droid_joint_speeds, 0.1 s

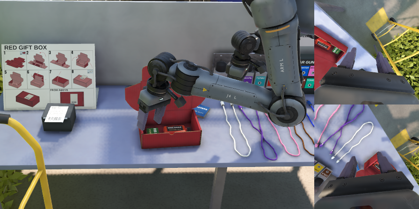R joints -13 30 -62 128 18 -95 46, 155 -74 247, 0 0 -100, -2 100 0, 61. L joints -23 -6 13 128 -14 -94 -20, 318 299 283, 17 6 -98, 32 94 11, 60. Torso joints 734. Base. Camera -161 1140 997, 39 -73 -56, -87 -49 2

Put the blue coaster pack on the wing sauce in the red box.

[-0.49, -0.33, 0.92, -0.18, -0.06, 0.19, -1.41, 0.00, 0.00, 0.00, 0.00, 0.00, 0.00, 0.00, 0.00, 0.36, 0.000, 0.000, 0.000, 0.00]
